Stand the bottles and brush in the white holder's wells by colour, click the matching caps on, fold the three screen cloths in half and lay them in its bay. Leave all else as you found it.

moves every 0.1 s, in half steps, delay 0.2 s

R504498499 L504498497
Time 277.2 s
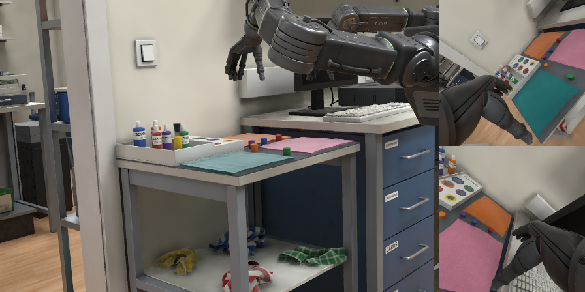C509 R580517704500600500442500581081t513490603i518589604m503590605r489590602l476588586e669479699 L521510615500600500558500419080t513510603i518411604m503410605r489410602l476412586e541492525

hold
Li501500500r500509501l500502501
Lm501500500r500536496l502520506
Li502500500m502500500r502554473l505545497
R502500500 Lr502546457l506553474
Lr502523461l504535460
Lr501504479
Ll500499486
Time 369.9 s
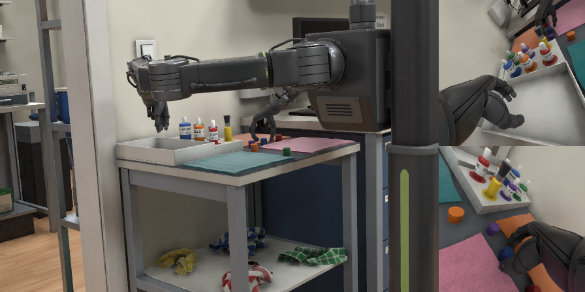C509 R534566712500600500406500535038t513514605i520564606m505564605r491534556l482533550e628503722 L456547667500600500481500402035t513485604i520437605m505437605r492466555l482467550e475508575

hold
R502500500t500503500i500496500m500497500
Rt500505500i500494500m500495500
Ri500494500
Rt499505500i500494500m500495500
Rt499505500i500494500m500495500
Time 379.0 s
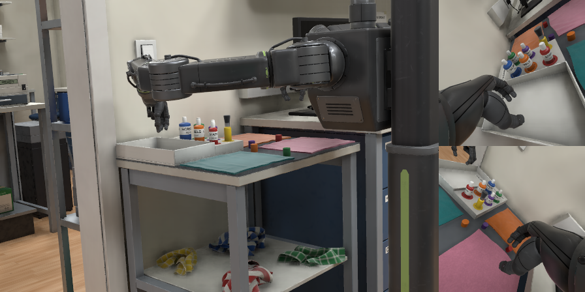C509 R558533703500600500419500559037t513515605i520564605m505564605r491533556l481534549e649486716 L456547667500600500481500402035t513485604i520437605m505437605r492466555l482467550e475508575

R479548561500484500500
R477550563500484502500
R477550563500484502500
R477550563502484502500
R477550563502484502500
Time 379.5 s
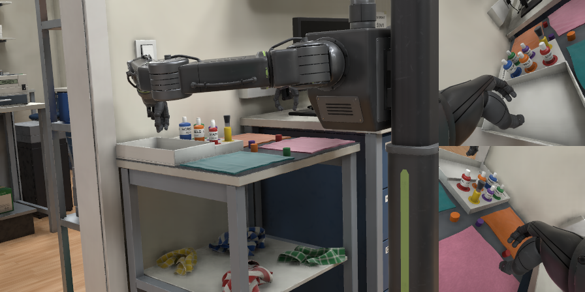C509 R553543715501600500413501550037t513515605i520564605m505564605r491533556l481534549e648491717 L456547667500600500481500402035t513485604i520437605m505437605r492466555l482467550e475508575

R479552561502484502500
R482558554500486500500
R486562543500490500500e473510509
R489562530
R493558518502496502500
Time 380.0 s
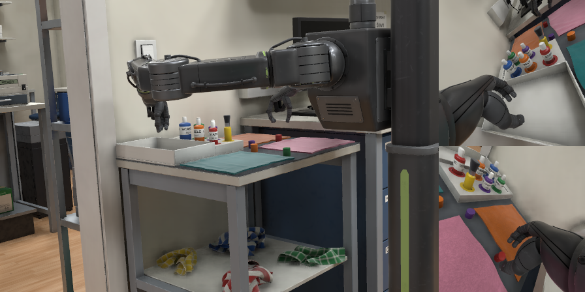C509 R549554727501600500409501541037t513515605i520564605m505564605r491533556l481534549e644494719 L456547667500600500481500402035t513485604i520437605m505437605r492466555l482467550e475508575

R499552506
R500544500
R502532498
R502522498
hold
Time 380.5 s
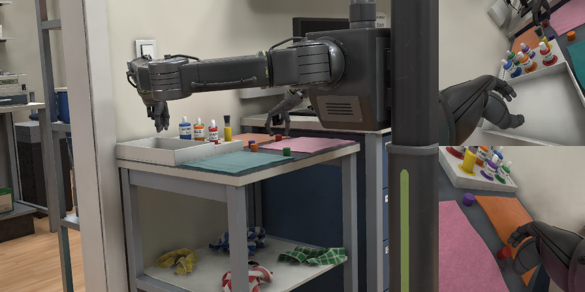C509 R548565729501600500408500539037t513515605i520564605m505564605r491533556l481534549e641497720 L456547667500600500481500402035t513485604i520437605m505437605r492466555l482467550e475508575

hold
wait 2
Rt500506500i500496500m500495500l501499501
hold
Rt500506500i500495500m500495500l501499501
Rt500505500i500496500m500495500
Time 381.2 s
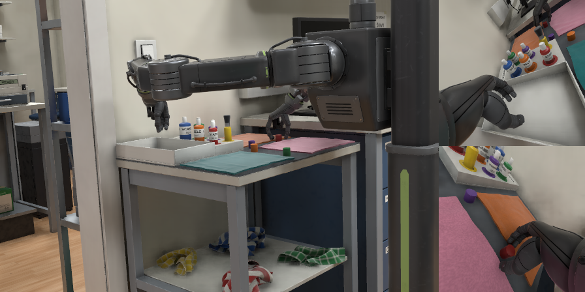C509 R548566729500600501408500539033t513517605i520562605m505562605r491533556l482533549e641498720 L456547667500600500481500402035t513485604i520437605m505437605r492466555l482467550e475508575

Rt500505500i500496500m500495500
Rt500505500i500496500m500495500
Rt500504500i500496500m500495500
Rt500505500i500496500m500495500
Rt500500499i500495500m500494500
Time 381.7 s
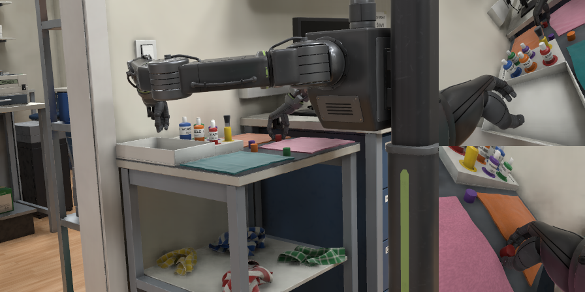C509 R548566729500600501408500539018t513524605i520556605m505554605r491533556l482533550e641498720 L456547667500600500481500402035t513485604i520437605m505437605r492466555l482467550e475508575

Rt500503499i500499500m500498499
Rt501508497i499498499m500497498r500501498l500500499
Rt501515496i499497498m500497497r500500497l500500498
Rm500496497
Rt501512497i499495499m500495498r500500498l501500498
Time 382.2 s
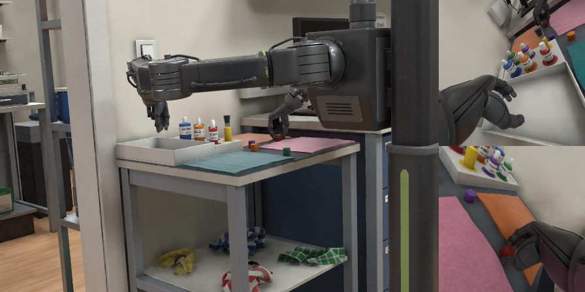C509 R548566729500600501408500539015t513525604i520554605m505552605r491534555l482533549e641498720 L456547667500600500481500402035t513485604i520437605m505437605r492466555l482467550e475508575

Rt500510497i499494499r500500498l501501498
Rr500500498
Rr500500498l500500498
hold
Rr500500498l500500498
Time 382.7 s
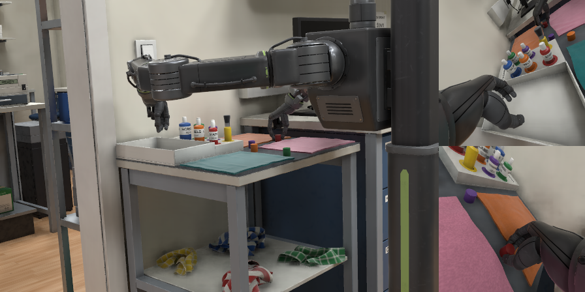C509 R548566729500600501408500539014t513527604i520555605m505552605r492533552l483534546e641498720 L456547667500600500481500402035t513485604i520437605m505437605r492466555l482467550e475508575

hold
hold
Rr500501498l500501499
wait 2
R500494498
R500488498
R500478498
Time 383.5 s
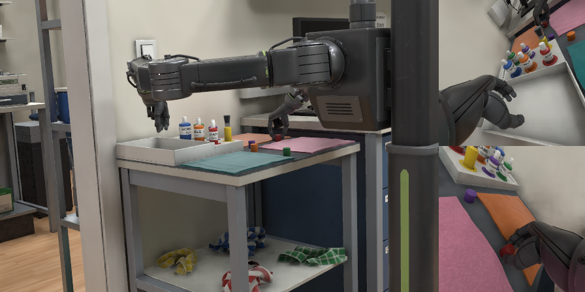C509 R548566729500600501408500539014t513527604i520555605m505552605r492534548l482535543e641498720 L456547667500600500481500402035t513485604i520437605m505437605r492466555l482467550e475508575

R502470498
R502466500
R502468500
R502476500
R502482500
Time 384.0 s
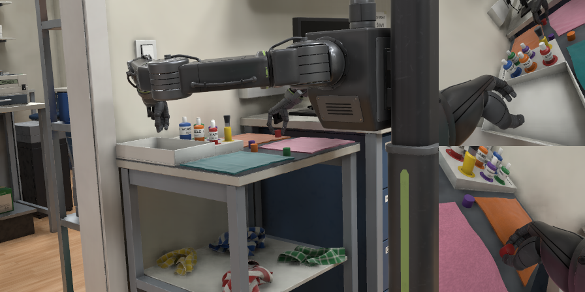C509 R548561729500600501408500539014t513527604i520555605m505552605r492534548l482535543e642496720 L456547667500600500481500402035t513485604i520437605m505437605r492466555l482467550e475508575

hold
R500494498
hold
hold
hold
R499496496
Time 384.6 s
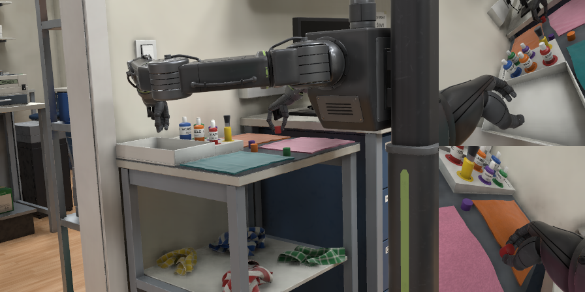C509 R548559729500600501408500539014t513527604i520555605m505552605r492534548l482535543e643496720 L456547667500600500481500402035t513485604i520437605m505437605r492466555l482467550e475508575

R494490491
R485480485
R475472476
R465462468e466476504
R460454461e458470504
R453448454e452466503
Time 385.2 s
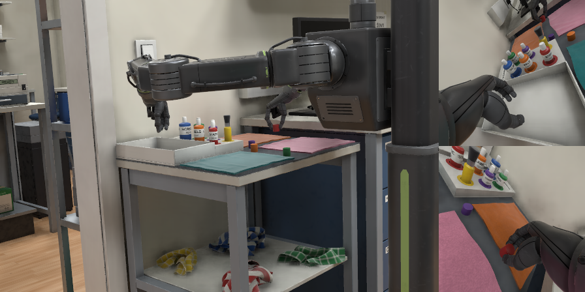C509 R545556727500600501408500539014t513527604i520555605m505552605r492534548l482535543e640494720 L456547667500600500481500402035t513485604i520437605m505437605r492466555l482467550e475508575

R450446452498500500500e447466502
R448444451
R448442453
R448444451
R448446449
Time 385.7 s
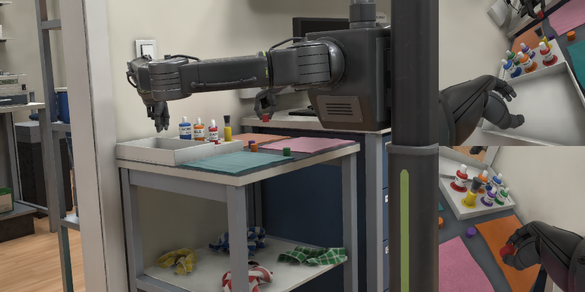C509 R535545718500600500408500539014t513527604i520555605m505552605r492534548l482535543e629487720 L456547667500600500481500402035t513485604i520437605m505437605r492466555l482467550e475508575

R445452447
R443456446
R441464444
R440470442e427472481
R438478440e425474478
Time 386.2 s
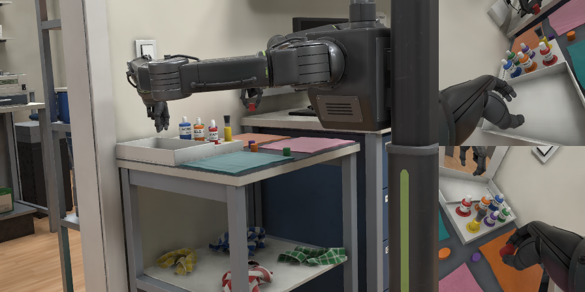C509 R524535708500600500408501539014t513527604i520555605m505552605r492534548l482535543e616480719 L456547667500600500481500402035t513485604i520437605m505437605r492466555l482467550e475508575

R436486441e422478476
R436492439i500493498r500501499l500501499
R436496439
R436498439
R436498441
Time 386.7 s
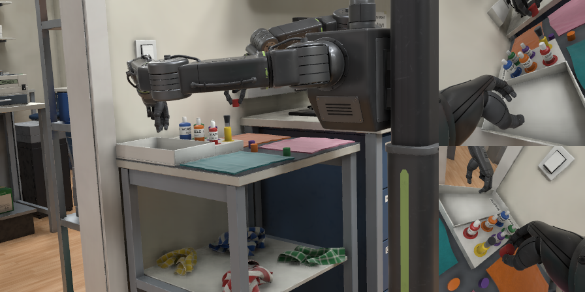C509 R510532696501600500408501539014t513527604i520555605m505552605r492535548l482535543e600476713 L456547667500600500481500402035t513485604i520437605m505437605r492466555l482467550e475508575

R441500444
R448504449
R460514461
R472526473
R487534484
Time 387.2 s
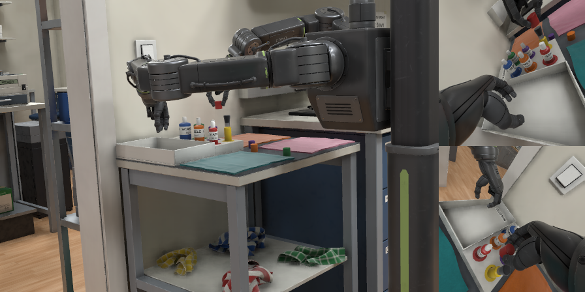C509 R497532684501600500408501539014t513527604i521554605m505552605r492535547l482536543e586476707 L456547667500600500481500402035t513485604i520437605m505437605r492466555l482467550e475508575

R497534493
R502526498
R502518500
R502510500
hold
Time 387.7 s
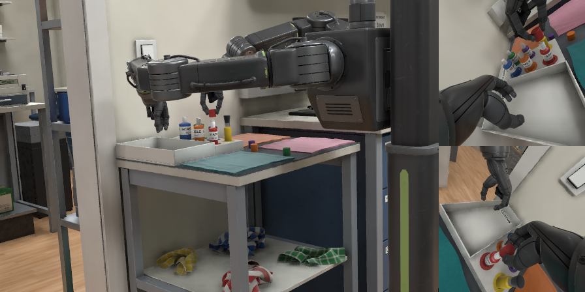C509 R495538681500600500408500539014t513527604i521554605m505552605r492535547l482536543e583479706 L456547667500600500481500402035t513485604i520437605m505437605r492466555l482467550e475508575

hold
hold
hold
hold
hold
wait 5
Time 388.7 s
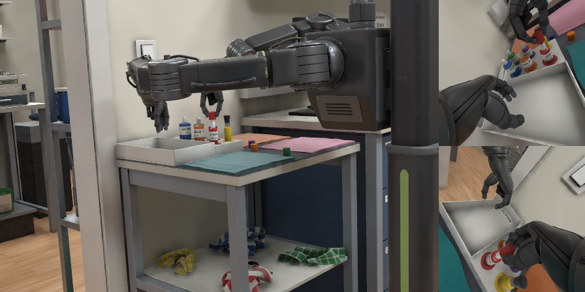C509 R494539681500600500408500539014t513527604i521554605m505552605r492535547l482536543e583479706 L456547667500600500481500402035t513485604i520437605m505437605r492466555l482467550e475508575

hold
R504500499500500502500t501509498r499501500
R504502501
R504502501501500504500
R502502502503500504500t502511497
R502502500
R504504499
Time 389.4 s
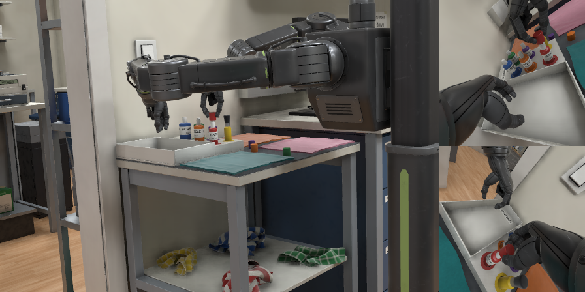C509 R495540682499600500408499539014t513526605i521554605m505551605r491536547l482536543e583480706 L456547667500600500481500402035t513485604i520437605m505437605r492466555l482467550e475508575

R504506499500500502500
R504506499
R502506500
R502506500
R502508500
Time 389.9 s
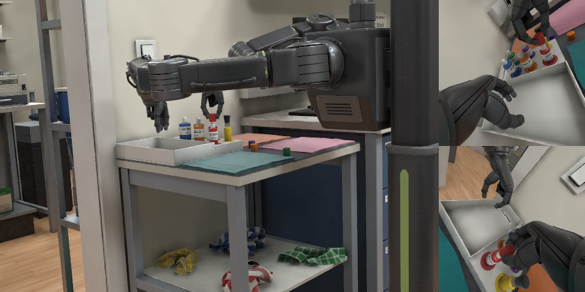C509 R495541682498600501408497539014t513526605i521554605m505551605r491536547l482536543e583480707 L456547667500600500481500402035t513485604i520437605m505437605r492466555l482467550e475508575

R504508499
R504508499
R504506499
R502506500
R502506500
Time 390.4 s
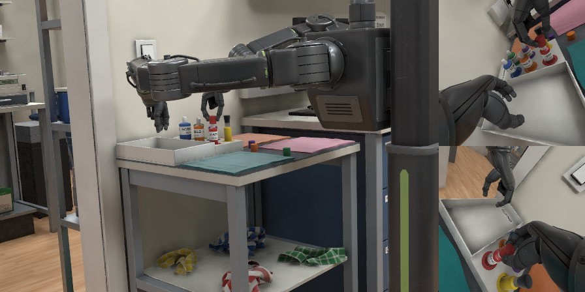C509 R495543681498600501408497539014t513526605i521554605m505551605r491536547l482536543e583481707 L456547667500600500481500402035t513485604i520437605m505437605r492466555l482467550e475508575

R502508500
R504508499
R504508499
R502506500
R502506502e495500497
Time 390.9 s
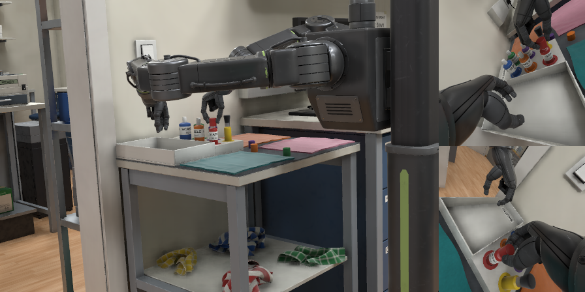C509 R495545681498600501408498539014t513526605i521554605m505551605r491536547l482536543e583482707 L456547667500600500481500402035t513485604i520437605m505437605r492466555l482467550e475508575

R502506500
R504506499
R502506500
R502498502
hold
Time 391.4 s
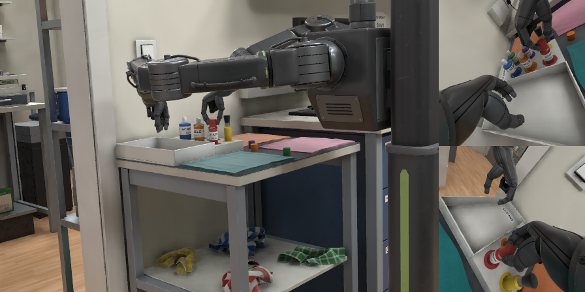C509 R495545681497600501408497539013t513526605i521554605m505551605r491536547l482536543e582482707 L456546667500600500481500402035t513485604i520437605m505437605r492466555l482467550e475508575

Ri498494498m500497499
hold
hold
hold
Rt501513496i499493497m500495498
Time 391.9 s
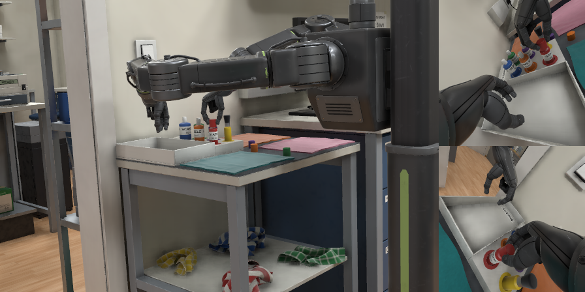C509 R495545682498600501408497539014t513526605i520554605m505551605r491536547l482536543e583481707 L456547667500600500481500402035t513485604i520437605m505437605r492466555l482467550e475508575

R502504500t502520492i499489496m499492496
R502506500t502522491i499488496m499491496
R502508500t502522491m499490496
R504510499t502521492i498487496
hold
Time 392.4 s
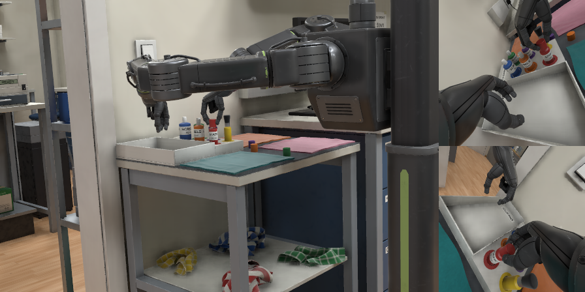C509 R495545681497600501408497539012t513528604i520554605m505551605r491536547l482536543e582482707 L456546667500600500481500402035t513485604i520437605m505437605r492466555l482467550e475508575

Rm500491497
hold
R502508500
hold
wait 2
R502510500
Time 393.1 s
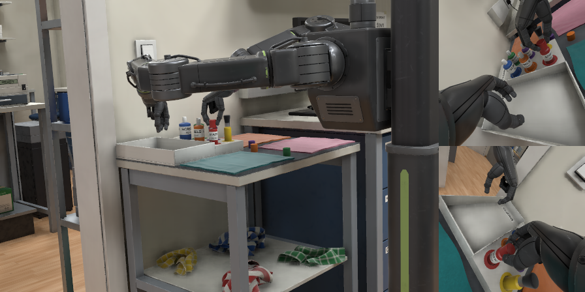C509 R495546681497600501408497539012t513528604i520554605m504550605r491536547l482536543e582482707 L456547667500600500481500402035t513485604i520437605m505437605r492466555l482467550e475508575

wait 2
R502502500t502520493m500492497
Rt501518494i498488496m500493497
R502500502t501516494i498489496m501494497
R502496500t501516495i498490497
R504494499t501515495m500495498
R504494499i498491497
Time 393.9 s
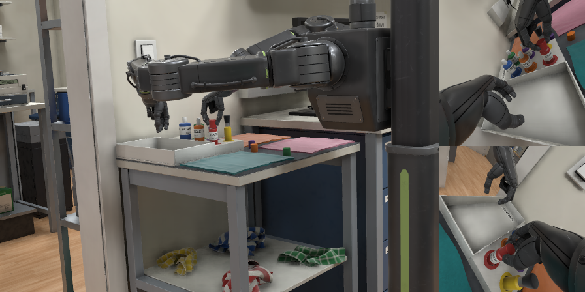C509 R494546682498600501408497539012t513527604i520554605m505550605r491536547l482536543e582482707 L456547667500600500481500402035t513485604i520437605m505437605r492466555l482467550e475508575

Rt501514495
hold
R502496500i499491497
Rt501514496
hold
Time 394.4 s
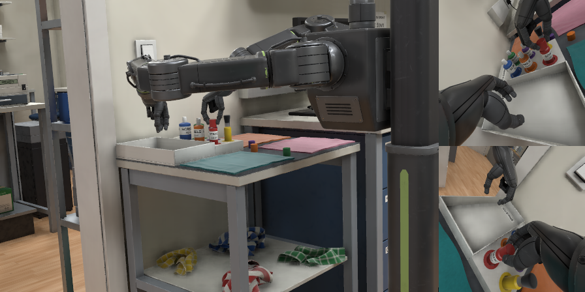C509 R495545681498600501408498539013t513527604i519554605m505551605r491536547l482536543e583481707 L456547667500600500481500402035t513485604i520437605m505437605r492466555l482467550e475508575

Rm500495498
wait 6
R502500500
R502502500
hold
R504502499t501510497i499494498m500496498
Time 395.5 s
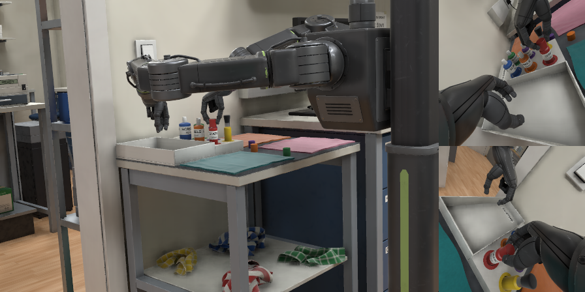C509 R494545681498600501408498539013t513527605i520554605m505551605r491536547l482536543e582482707 L456547667500600500481500402035t513485604i520437605m505437605r492466555l482467550e475508575

Rt500504499i500498499m500499499
Rt500499500i500501500m500501500
Rt500499500i500501500m500501500
R502500502t500498500i500502500m500502500
Rt500498500i500502500m500503500
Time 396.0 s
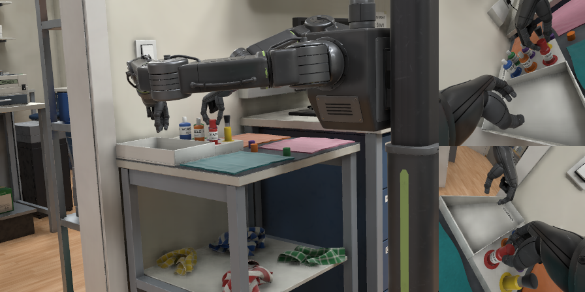C509 R495545681498600501408497539016t512525605i520555605m504552605r491536547l482536543e582482707 L456547667500600500481500402035t513485604i520437605m505437605r492466555l482467550e475508575

Rt500493500i500506500m500507500r500499501l500499501
Rt500490500i500510501m500511500r500499504l501498502
Ri500507501r500499503l501497504
Ri500503500r500499506l500499504
Rm501502500
